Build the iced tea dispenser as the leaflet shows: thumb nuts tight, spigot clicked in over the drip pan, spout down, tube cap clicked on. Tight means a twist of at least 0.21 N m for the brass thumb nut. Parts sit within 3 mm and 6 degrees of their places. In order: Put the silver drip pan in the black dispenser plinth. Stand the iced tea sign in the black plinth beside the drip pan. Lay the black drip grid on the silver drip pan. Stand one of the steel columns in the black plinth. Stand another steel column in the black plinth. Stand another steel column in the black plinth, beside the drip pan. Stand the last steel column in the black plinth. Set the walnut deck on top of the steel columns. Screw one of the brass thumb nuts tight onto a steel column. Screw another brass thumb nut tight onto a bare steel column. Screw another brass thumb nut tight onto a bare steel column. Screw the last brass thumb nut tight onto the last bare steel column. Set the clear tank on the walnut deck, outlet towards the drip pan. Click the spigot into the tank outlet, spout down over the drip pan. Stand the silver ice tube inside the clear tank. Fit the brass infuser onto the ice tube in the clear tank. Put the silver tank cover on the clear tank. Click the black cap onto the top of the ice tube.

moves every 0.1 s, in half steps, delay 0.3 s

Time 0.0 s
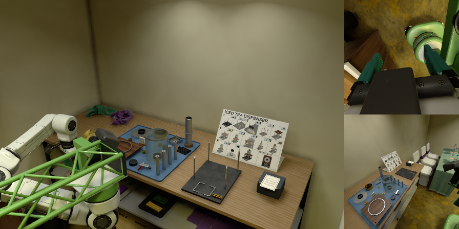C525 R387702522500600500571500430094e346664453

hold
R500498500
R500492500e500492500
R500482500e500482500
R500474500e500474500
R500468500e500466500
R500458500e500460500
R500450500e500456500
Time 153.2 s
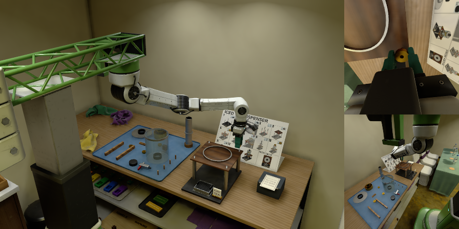C525 R590729614501600500550500587029e508669630

R500508498
R500510500
R500512500
R500514500
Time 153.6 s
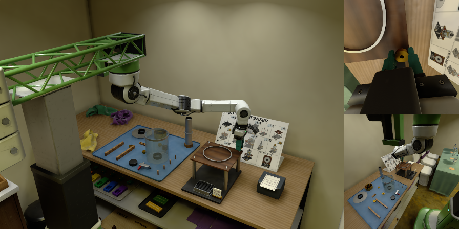C525 R591733613500600501550499587029e510669628

R500508500
hold
R498504500
hold
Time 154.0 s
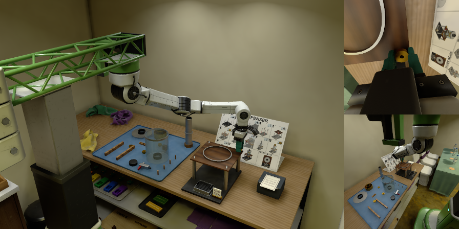C525 R591735613500600501550499587029e510670627

hold
R498504500500542502500
R498504500500586500500
R498504500500606500500e503488508
R500504502500608500500
R500504502502608500500
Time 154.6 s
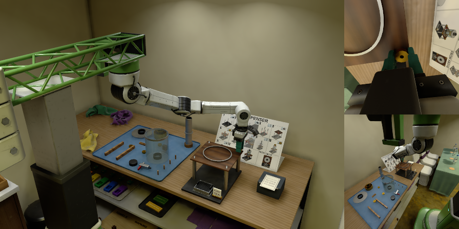C525 R591735613500600501558500581029e510670627

R500504502502608500500
R500504502500608500500e503488506
R500504500500608500500
R500504500502608500500
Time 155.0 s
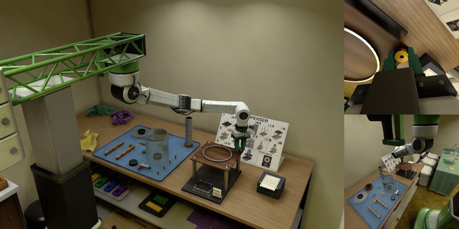C525 R591735613500600501598500519029e510668628

R502504500502608498500
R502504500500610498500
R502504500500610500500e504488502
R502504500500608498500
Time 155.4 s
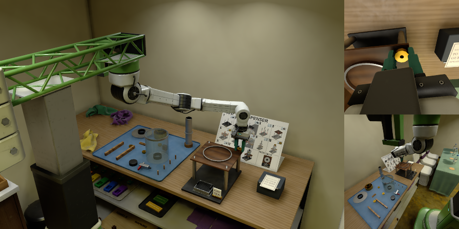C525 R591735613500600500584500446029e511665630

R502504500500608498500
R502504500500608498500
R502504498500608498500e504490502
R502504498500608498500
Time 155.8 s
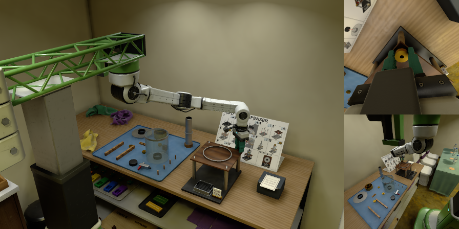C525 R591735613501600500522500403029e511664630

R502504498500610500500
R500504498500610500500
R500504498500608498500
R500504498500608498500e504490502
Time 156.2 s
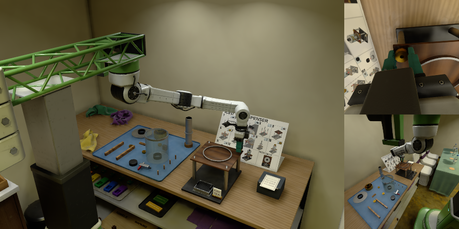C525 R591735613500600499448500414029e511662631

R500502498500610500500
R500502498500610500500
R500502498500608498500
R500502498500608500500
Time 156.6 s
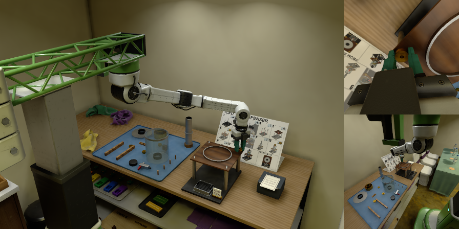C525 R591735613500600499403500474029e512661631

R498504498500608500500e504492500
R498504498500610500500
R498504498500608500500
R498502498500596500500
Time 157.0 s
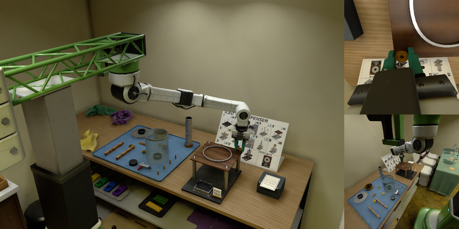C525 R591735613499600500413499549029e513660631

R498502498500578500500
R498502500500548500500
hold
hold
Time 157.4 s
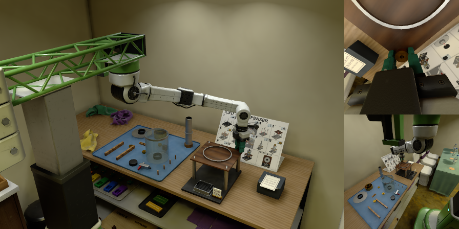C525 R591735613499600500468499595029e513658631

hold
R498504500500502500510
R498504500500502500507
hold
hold
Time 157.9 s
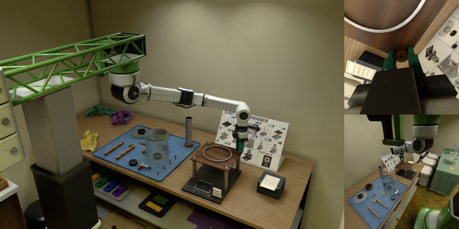C525 R591735613499600500489500599029e513658631

hold
hold
R500498498500476500500e502494500
R500496498500434500500
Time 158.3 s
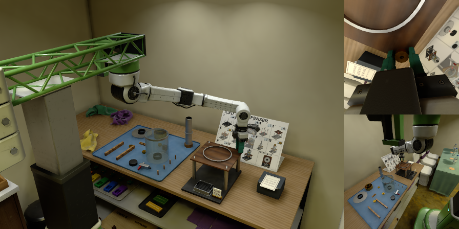C525 R591736613499600500490500599036e513658631

R500496500500404498500
R500498500500392498500
R500500500500390500500e498502500
R500500500500392500500
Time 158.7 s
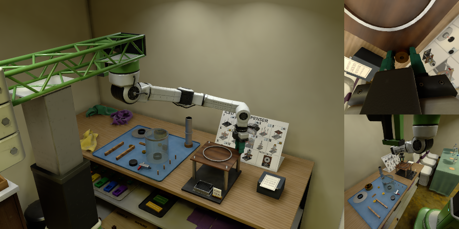C525 R591736613499600500469500595036e513658631

R502498500500392500500
R500498500500392500500
R500498498500390500500e498504500
R498500500500390500500
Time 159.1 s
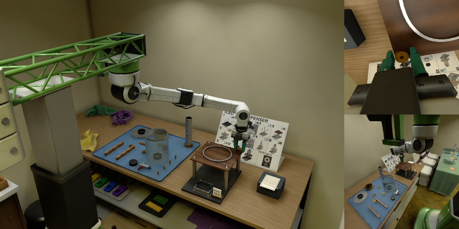C525 R591736613500600500411500546036e513659631

R500500500500392500500
R500498500500392500500
R500498498500392500500e500502498
R498500500500390500500
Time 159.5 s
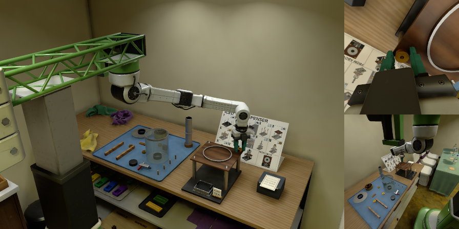C525 R591736613500600500408500461036e512661631

R500500500500390500500
R500500500498392500500
R500498500498392500500e502504498
R498500500500390500500
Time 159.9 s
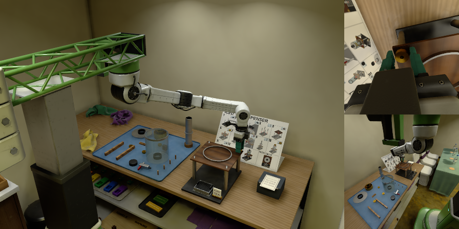C525 R591735613500600500453501412036e512662631

R500498500500390500500
R500500498500392500500
R500500500500392502500
R498500500500392502500e500506496
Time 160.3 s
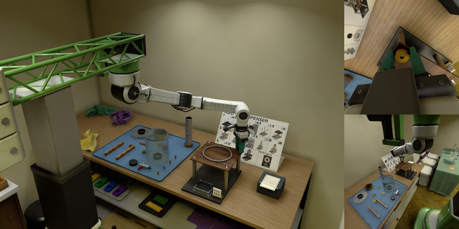C525 R591735613500600500539500408036e511664630

R500500500500390500500
R500498500500390498500
R500500498500392500500e497508496
R500500500500392500500
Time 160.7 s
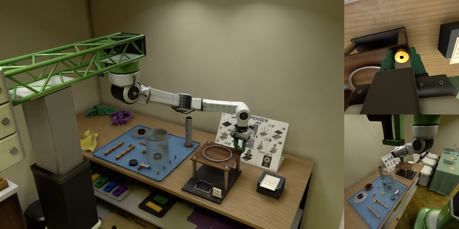C525 R591736613499600500588500453036e511666629

R500500500500392500500
R498500500500390500500e496510498
R500498500500398500500
R500498500500410500500
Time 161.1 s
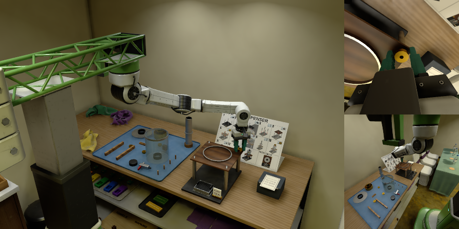C525 R592735613500600500596500529036e511668628

R500500500500436500500
R498500500500470500500
hold
R500498500
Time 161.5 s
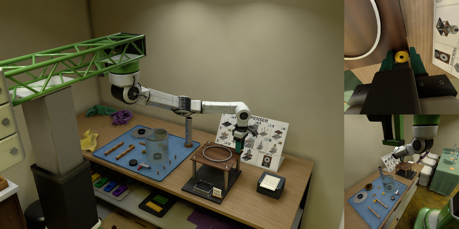C525 R591735613500600500552500585036e510670627

R500498500500500500464
hold
hold
hold
hold
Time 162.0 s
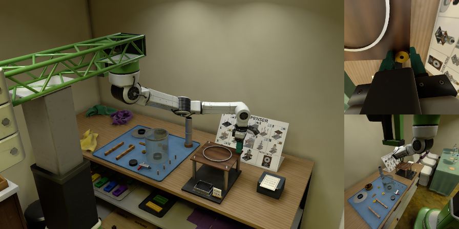C525 R591735613500600500540500592036e510670627

hold
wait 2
R500500500500544500500
R500500500500588500500e503486506
R500500500500608500500
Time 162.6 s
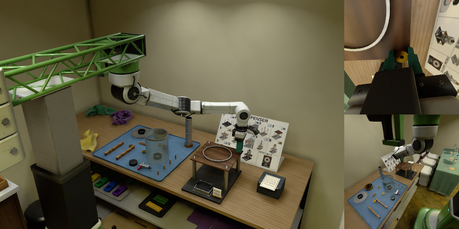C525 R591735613500600500540500592028e510670627

R500500500500608500500
R500500500500608500500
R500500498500608500500e501486506
R500500500500608500500
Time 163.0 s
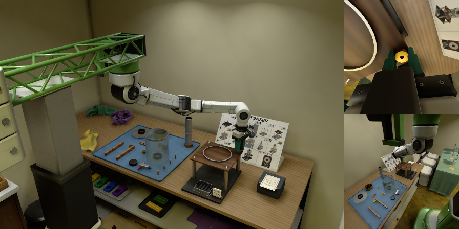C525 R591735613500600500589500545028e510668628

R500500500500610500500
R500500500500610498500
R500500498500610500500
R500500498500608500500e503488504
